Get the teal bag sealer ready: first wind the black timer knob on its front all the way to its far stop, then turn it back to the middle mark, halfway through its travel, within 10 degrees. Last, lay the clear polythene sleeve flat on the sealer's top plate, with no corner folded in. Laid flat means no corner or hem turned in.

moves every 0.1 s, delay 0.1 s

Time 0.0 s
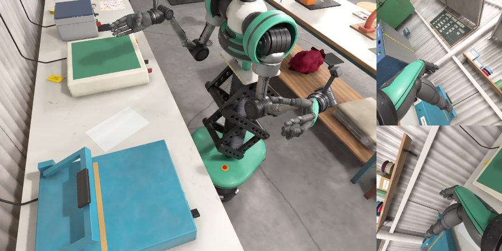C546 R439614494477490403404519521096t515488623i521606624m504606625r487607622l472604602e517682566 L566619377401491495494508599096t515512623i521394624m504394625r487393622l472396602e580687454

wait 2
R500500500 Li501500500r500511501l500502501
Li502500500m501500500r500542494l502524507
Lm502500500r502563467l506554496
Lr503548448l507560467
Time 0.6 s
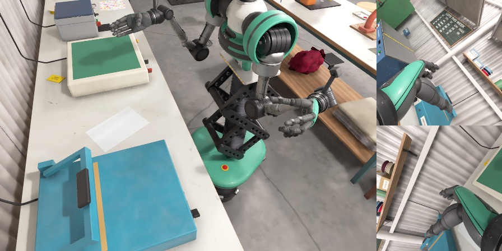C546 R439614494477490403404519521096t515488623i521606624m504606625r487607622l472604602e517682566 L566619377401491495494508599096t515512623i523395624m505394625r487426619l473413608e580687454

Li501500500l504536455
Ll501509467
Ll500499488
Li500502501r500500495l501499494
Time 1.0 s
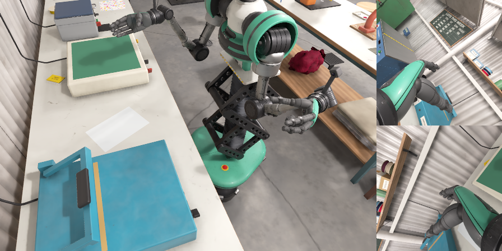C546 R439614494477490403404519521096t515488623i521606624m504606625r487607622l472604602e517682566 L566619377401491495494508599096t515512623i524395624m506394625r490460570l478462563e580687454

L496505497503500499500t500494501i500509501m500506500
L489513492507499497500t500489501i500514501m500512500
L480523486511498495500t500489501i500512500m500512500
L474530482514498493500t500488500i500510500m500512500
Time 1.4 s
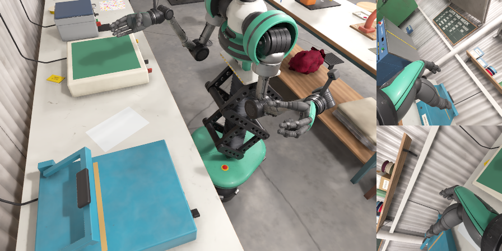C546 R439614494477490403404518521096t515488623i521606624m504606625r487607622l472604602e517682566 L562624374400495493493500600080t515502624i524409626m506405625r490460566l479461559e580687456

L471535480517498492500t500488500i500511500m500512500
L471536479518497491500t500488500i500511500m500512500
L471536478518497491500t500495500i500501500m500502500
L470536478517497491500t501481498i499507499m500508498r500499498l500499498
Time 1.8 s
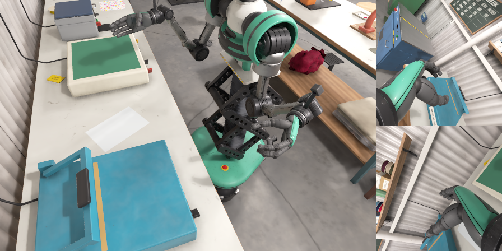C546 R439614494477490403404519521096t515488623i521606624m504606625r487607622l472604602e517682566 L552637367401506491490480597056t515489624i524420626m506418625r490460566l479461559e581687457

L470536478518497491500t500497500i500502500m500504500r500499500l500499500
L471536479518497491500t500496500i500504500m500503500l500500501
L473536479518497492500t499505501i501499500r500500501
L474536479517497492500
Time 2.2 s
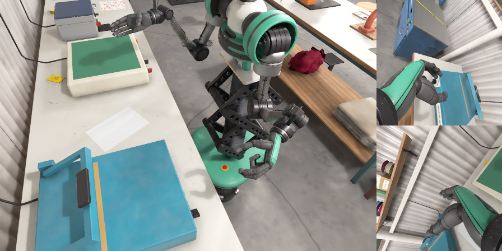C546 R439614494477490403404519521096t515488623i521606624m504606625r487607622l472604602e517682566 L538654356403521491482455587045t515482624i524423625m506421625r490459566l479461560e580686450

L475535479517497491500t500502500
L477536480517497491500
L481537481518497491500
L484538482518497491500
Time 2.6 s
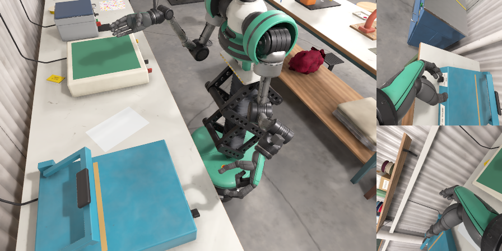C546 R439614494477490403404519521096t515488623i521606624m504606625r487607622l472604602e517682566 L529670348406534494473438573048t515484624i524422625m506421625r490460566l479461560e578684441

L489537483517497492500
L495538485517497492500
L499535487515497492500
L499527490512498493500
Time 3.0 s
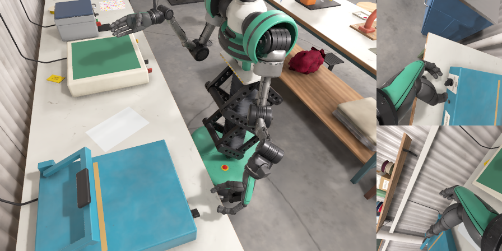C546 R439614494477490403404519521096t515488623i521606624m504606625r487607622l472604602e517682566 L526685342411545501463426556048t515484624i524422625m506421625r490460566l479461560e576680433

L500517494508499496500
hold
hold
hold
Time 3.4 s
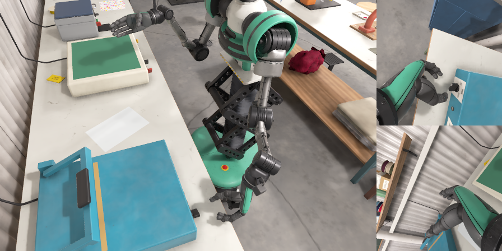C546 R439614494477490403404519521096t515488623i521606624m504606625r487607622l472604602e517682566 L526690340412548503460423550048t515484624i524422625m506421625r490460566l479461560e575679430

L497502500t500499500
L482510499t500495500i500505500m500504500
L466518498
L461521499t500495500i500505500m500504500
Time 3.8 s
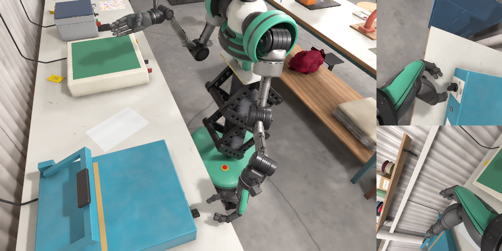C546 R439614494477490403404518521096t515488623i521606624m504606625r487607622l472604602e517682566 L521693340412548503460423550043t515482624i524425625m506424625r490460566l479461560e574679430

L466518501t500496500i500505500m500504500
L479510501t500496500i500505500m500504500
Lt500496500i500505500m500504500
Lt500496500i500505500m501504500
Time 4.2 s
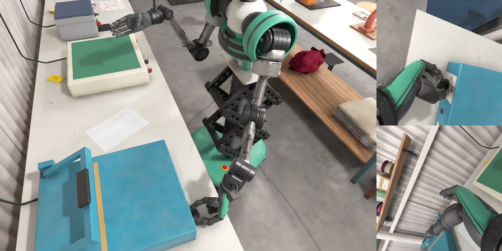C546 R439614494477490403404519521096t515488623i521606624m504606625r487607622l472604602e517682566 L510699340412548503460423550031t515476624i524432625m506429625r490460566l479461560e568678430

Lt500496500i500505500m501504500
Lt500496500i500505500m500504500
Lt500495500i500505500m500504500
Lt500495500i500505500m500504500
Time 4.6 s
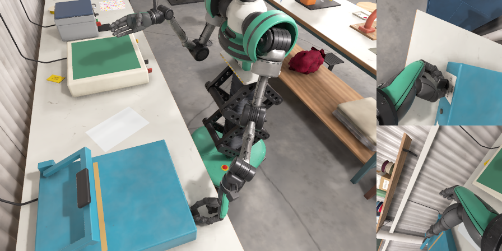C546 R439614494477490403404519521096t515488623i521606624m504606625r487607622l472604602e517682566 L510699340412548503460423550021t515472625i524438625m506434625r490460566l479461560e568678430

Lt500495500i500505500m500504500
Lt500495500i500501500m500504500
L500500501499500500500t500495500m500504501
L500500501495501499500t500500499m500504500
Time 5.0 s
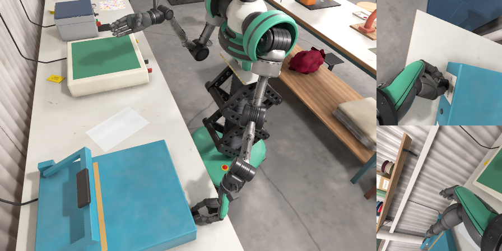C546 R439614494477490403404519521096t515488623i521606624m504606625r487607622l472604602e517682566 L510699340412548503460423550012t515467625i524440626m506439625r490460566l479461560e568678430

L500500501490501498500m500505500
L500499501485502498500t500490497i499505498m500504498
L499499502482503498500t502474491i497512496m499509495r500500497l500500498
L499499502480504497500t505462482i496519492m499515491
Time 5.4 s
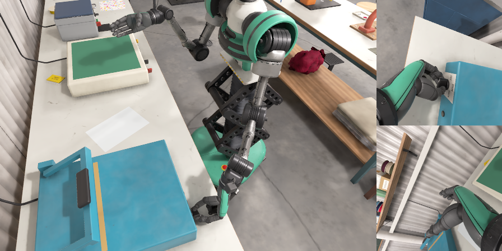C546 R439614494477490403404519521096t515488623i521606624m504606625r487607622l472604602e517682566 L510699340413550497459433562010t515466624i524440626m507442625r490460566l479461560e570680434

L499499502479504496500t504467484r500500497l501500497
L500499501479504496500t504467483i497520491m498516491r500500497e524506512
L500499501480504497500t504466483l501499497e528504509
L500499502480505496500t504465482r500500497
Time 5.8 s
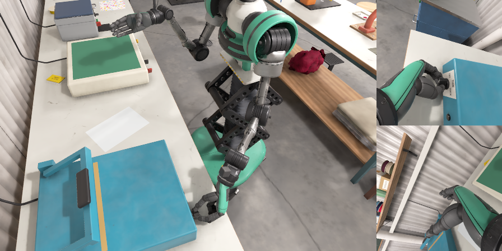C546 R439614494477490403404519521096t515488623i521606624m504606625r487607622l472604602e517682566 L510699340416553487460456580005t515462624i522441625m506443624r490460562l479461556e576683441

L500499502480505496500t506463480i498520492m499516491r500500497l500500498
L499499502481505495500l500500498e522501506
L499499502481505495500t505463480r499499497l500500498
L498497502480506494500e518499503
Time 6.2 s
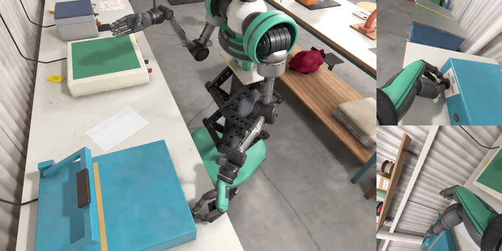C546 R439614494477490403404519520096t515488623i521606624m504606625r487607622l472604602e517682566 L510699340419554477463482591005t517463624i525442625m501445624r491460559l479460553e585685445

L497497503480507494500t502462479i495518492l500499499
L496497503481507494500
L497498503481506494500t501463479i496519491r500499499l500499499
L497498503481506493500
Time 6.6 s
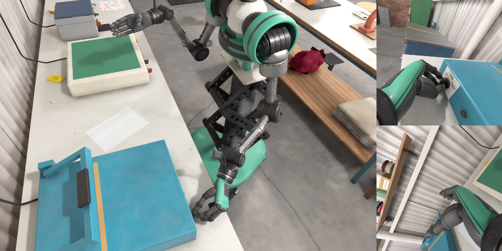C546 R439614494477490403404518521096t515488623i521606624m504606625r487607622l472604602e517682566 L510699340422553467470514594004t517462624i523441625m501445623r490459557l478459552e591685448

L497498503481506492500
L496498503482506492500
L495498503482506491500t500464479m504515491r500499499
L495498504482506491500
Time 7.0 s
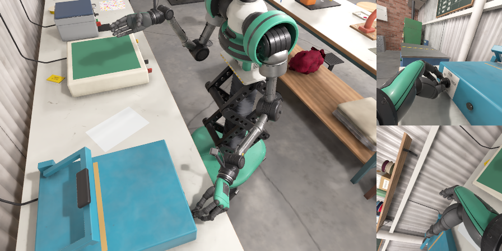C546 R440614494477490403404518521096t515488623i521606624m504606625r487607622l472604602e517682566 L511699340425552460478538590004t517462624i524441625m501445624r490458556l478459551e590685451

L494499504481506490500t499463479m501514492
L494499505482505490500m496512494
L494500505482505490500i496518493m498513494
L494500505482505489500m502515492
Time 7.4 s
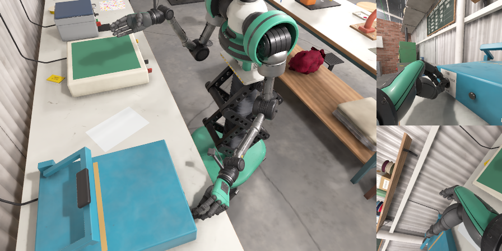C546 R440614494477490403404518521096t515488623i521606624m504606625r487607622l472604602e517682566 L511699340429550450489562577005t514463624i524443624m504444624r490457556l478459551e587686454

L494501505483505489500
L494501504483504488500
L494501504483504488500
L493501504483503487500
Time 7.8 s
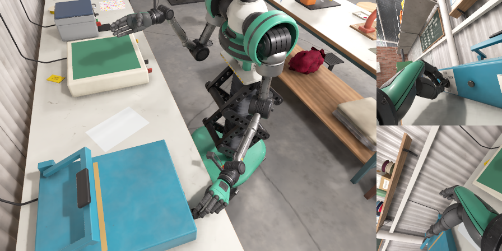C546 R440614494477490403404518521096t515488623i521606624m504606625r487607622l472604602e517682566 L511698340434546440503581559005t513464624i523443625m503444624r490457556l478459551e583687456

L493502504484503488500
L493502505486502489500
L493501504489502491500i497519491m502511493
L493501504
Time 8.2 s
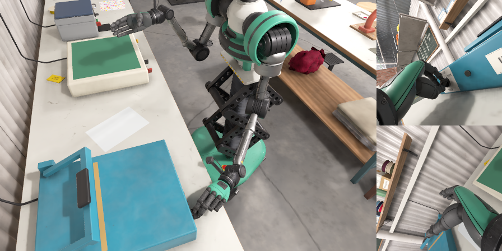C546 R440613494477490403404518521096t515488623i521606624m504606625r487607622l472604602e517682566 L511698340440541432516590541005t516464624i522442625m503447623r490457556l478459551e579687456

Lt499461478m502510495
L494501503500501498500
hold
Lt500462479m500511495
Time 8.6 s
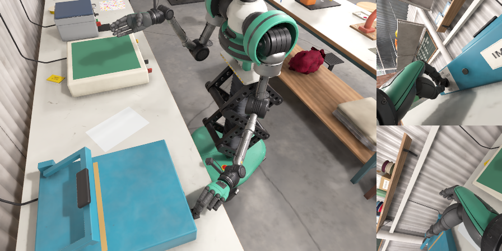C546 R440614494477490403404518521096t515488623i521606624m504606625r487607622l472604602e517682566 L511698341440540431519591537006t514464624i519441625m506445624r490457556l478459551e579687456

L495501502502501500500
L495500502508500503500
L496500501514500507500
L496500501517499510500
L496500501518499511500
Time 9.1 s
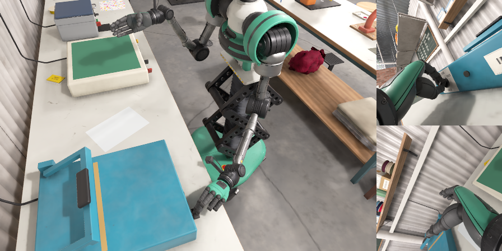C546 R440614494477490403404518521096t515488623i521606624m504606625r487607622l472604602e517682566 L510698341437544436512587548006t513464624i519442625m507443624r490457556l478459551e581687456

L497500500518498510500
L497501500519498510500
L497501500519498510500t503462479i501518492m498514493
L498501500519497509500
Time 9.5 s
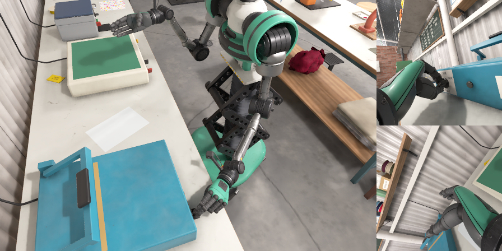C546 R440614494477490403404518521096t515488623i521606624m504606625r487607622l472604602e517682566 L510698341432547444499576565006t510463624i520443624m508442625r490457556l478459551e584687456

L498501500519497509500i499517493m497516492
L497501500519497509500t505462479i497513495
L498501500520497508500
L498501500520496508500
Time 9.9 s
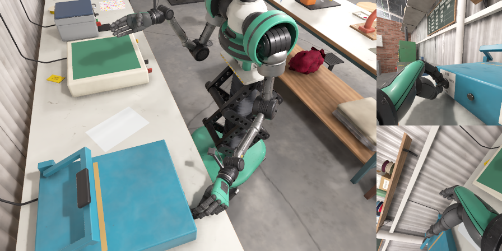C546 R440614494477490403404518521096t515488623i521606624m504606625r487607622l472604602e517682566 L510698340427550453486557581005t509463624i523445623m507441625r490457556l478459551e587686453

L498502500520496508500t507462479m498518491
L498502500520496508500
L498502500520496507500e505497488
L498502500520495506500t508462479m501519489
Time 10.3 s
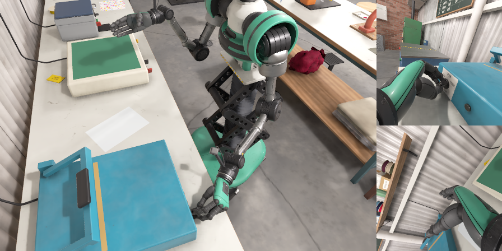C546 R440614494477490403404518521096t515488623i521606624m504606625r487607622l472604602e517682566 L510698340423551462476531592005t509463623i524445624m504441625r490457556l478459551e590685450

L498502500520495506500
L498501500520495506500
L498501500517496505500t508463479i496513495m494518491
L498501500513498504500
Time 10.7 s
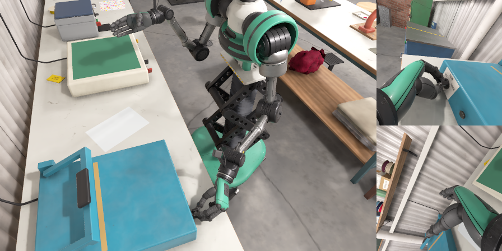C546 R439614494477490403404518521096t515488623i521606624m504606625r487607622l472604602e517682566 L510698340420553470467504594004t510462623i525445624m511441625r490457556l478459551e589685447

L498501501508499502500t510463480m497520490
Li496515494m503520489
hold
Lt508464480i497518492
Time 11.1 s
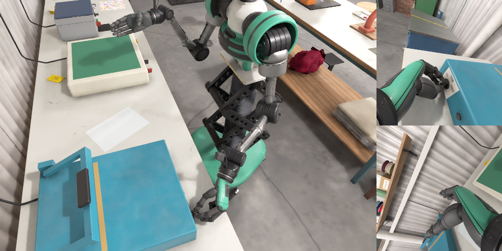C546 R440614494477490403404518521096t515488623i521606624m504606625r487607622l472604602e517682566 L510698340419553474465492593005t511461623i523442625m504441625r490457556l478459551e588684446

hold
hold
L497500500
hold
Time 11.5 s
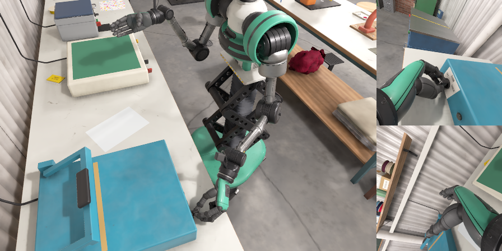C546 R440614494477490403404518521096t515488623i521606624m504606625r487607622l472604602e517682566 L511699340419553474465491593004t513461623i527443625m505441625r490457556l478459551e588685446

Lt506467483i494516493m500518490
Lt503484494i497507497m500509496
Lt500501500i501500500m499500500
Li501499500m500499500
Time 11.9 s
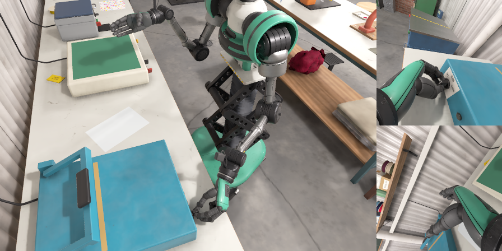C546 R440614494477490403404518521096t515488623i521606624m504606625r487607622l472604602e517682566 L510698340419553474465492593006t512462624i526443625m505440625r490457556l478459551e588684446

Lt500501500i501498500m500498500
Lt500501500i501497500m500498500
Lt500503499i501496500m500496499
Lt501511500i500489501m500491500r500500503l500500503
Lt502511501i498485501m501491500r500501503l500501503
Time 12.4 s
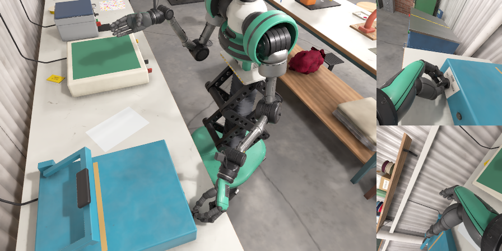C546 R439614494477490403404518521096t515488623i521606624m504606625r487607622l472604602e517682566 L510699340419553475465491593011t512465624i527441624m505437625r490457556l478459551e588684446

Li498484501m501496500r500502507l501502506
L498500499i498488501r500501504
Li499500501l500500503
L501500500t501501500i500505501r500500502l500500502
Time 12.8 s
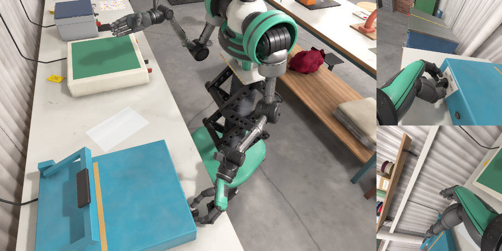C546 R439614494477490403404519521096t515488623i521606624m504606625r487607622l472604602e517682566 L509698340419553475466491593034t514476625i524424625m506429625r490459562l479461557e588684445

L509495503i500505500
L519487506r500500502e520498504
L522478514498502499500r500500502
L517472524495506498500l500500501
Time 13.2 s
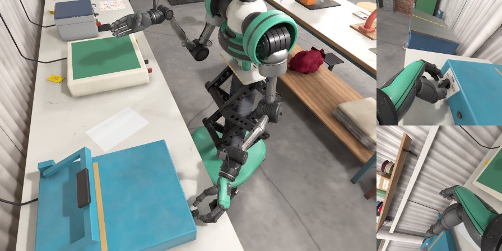C546 R439614494477490403404519520096t515488623i521606624m504606625r487607622l472604602e517682566 L513696342419553475465491593032t515476625i524430625m506430625r490459564l478461559e591684446

L498472532492510497500r500501501
L476477535490513496500
L461481536488514495500
L458484536487514494500e500500498
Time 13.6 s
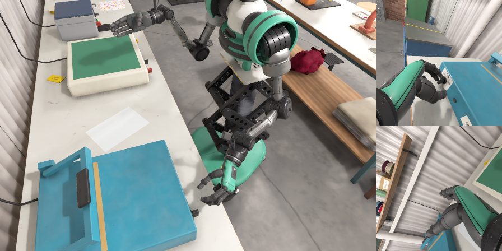C546 R440614495477490403404518521096t515488623i521606624m504606625r487607622l472604602e517682566 L513686353419554479477502597032t515476625i524430625m506430625r490460566l478461560e600683450

L458483536487515494500e500499494
L459483537488515495500e498499491
L459483537488515495500e494499491
L460485537488515495500e493499489
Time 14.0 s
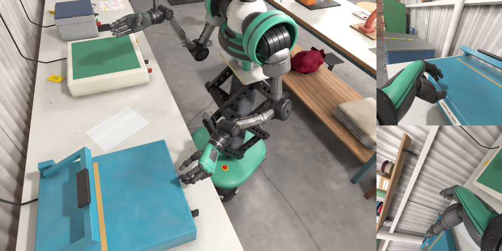C546 R439614494477490403404518521096t515488623i521606624m504606625r487607622l472604602e517682566 L496679368420558485497521598032t515476625i524430625m506430625r490460566l478461560e599683449

L461486538487515495500e493498488
L463490539487515495500
L464492539487515495500
L466495540488515494500
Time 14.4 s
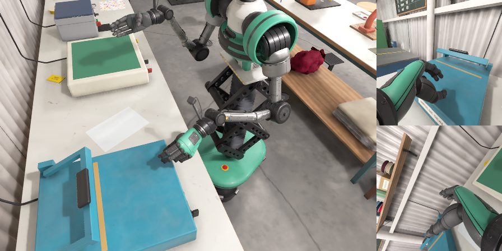C546 R439614494477490403404519521096t515488623i521606624m504606625r487607622l472604602e517682566 L480674384422562490519538591032t515476625i524430625m506430625r490460566l478461560e596683445

L468498540488515494500
L469500541488515495500
L471502541488515495500
L473505542487515495500e489496485
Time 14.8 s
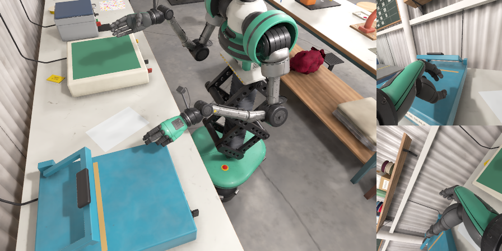C546 R439614494477490403404519521096t515488623i521606624m504606625r487607622l472604602e517682566 L465673403426567495542552575032t515476625i524430625m506430625r490460566l478461560e589682439

L474508543487515495500
L476510543488515495500
L477512544488515494500
L478514544488515494500
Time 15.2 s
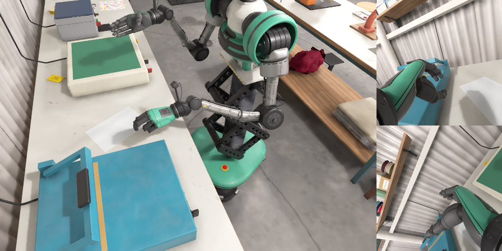C546 R439614494477490403404519521096t515488623i521606624m504606625r487607622l472604602e517682566 L455677420431572497560559554032t515476625i524430625m506430625r490460566l478461560e584681435

L479515544487515494500
L480516544488515495500
L479516545488515495500
L479515545488515495500
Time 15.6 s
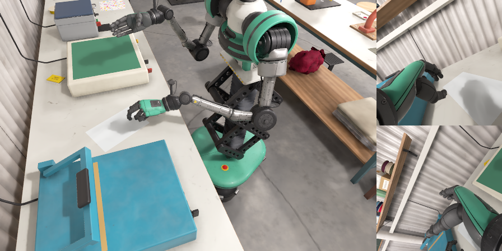C546 R439614494477490403404519521096t515488623i521606624m504606625r487607622l472604602e517682566 L447682436436577497572561532032t515476625i524430625m506430625r490460566l478461560e578680433

L482513539489513495500e475494493
L486510531491511496500
L491506518495507498500
L496502508
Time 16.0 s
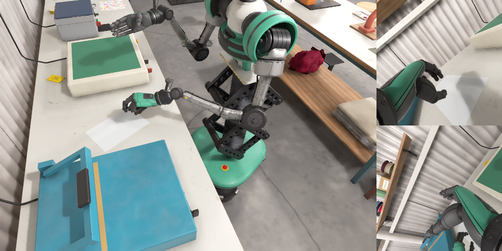C546 R439614494477490403404519521096t515488623i521606624m504606625r487607622l472604602e517682566 L440688452441580496580559508032t515476625i524430625m506430625r490460566l478461560e568679431

hold
hold
hold
Lt508497500i501493501m501498501
Lt532482496i502476500m501483504r500501511l501501502
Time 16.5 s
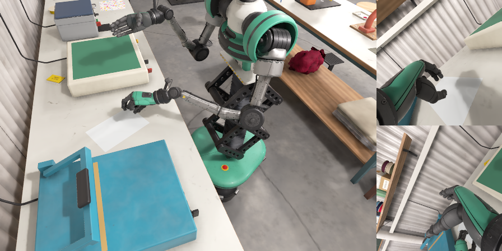C546 R439614494477490403404519521096t515488623i521606624m504606625r487607622l472604602e517682566 L439689454441581496580559505032t515476625i524430625m506430625r490460566l478461560e567678431

Lt548462482i502451489m500461502r497485540l499498521
Lt541446466i502444478m498433484r494439552l490469543
Lt512441457i501457475m498439474r493405523l482431532
Lt489456467i500480484r495415488l483423500
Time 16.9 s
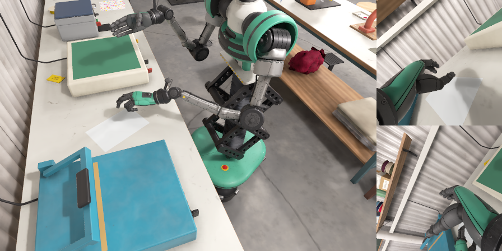C546 R439614494477490403404519521096t515488623i521606624m504606625r487607622l472604602e517682566 L438689454441581496580559505044t571430599i526372611m506371621r485422620l475444598e567678431

Lt490480484i500492492m499488490l488451481
Lt493495497i498503504m499501500
Lt498509507i492529522m499525516r501511508l499499499
Lt492523513i490561528m499577515r504559520l503525515
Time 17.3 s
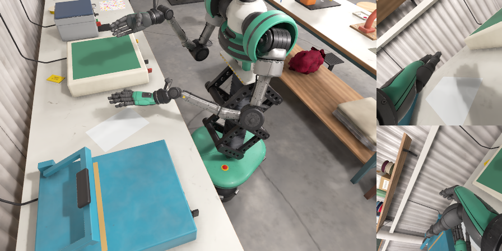C546 R439614494477490403404519521096t515488623i521606624m504606625r487607622l472604602e517682566 L438689454441581496580559505027t559399576i525362604m504352607r482357600l459379587e567678431

Lt482536510i493573518m502597478r507594493l513566509
Lt470543499i498556503m503569454r506580459l517575475
Lt473535493i501530497m503526462r509537453l512549459
Lt482520493r503507473l507514470
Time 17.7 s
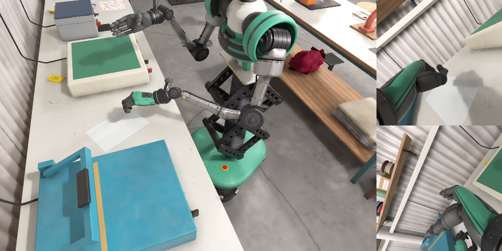C546 R439614494477490403404519521096t515488623i521606624m504606625r487607622l472604602e517682566 L439689454441581496580559505000t534441586i516442627m506454585r490458585l473458581e567678431

Lt493508497i500505499m500502493r500501489l503501491
L500500500500500499500t497503499i500504499r499500495l501500495
L501513503500500497500i501504499m500500497l501499496
L501529506500501494500
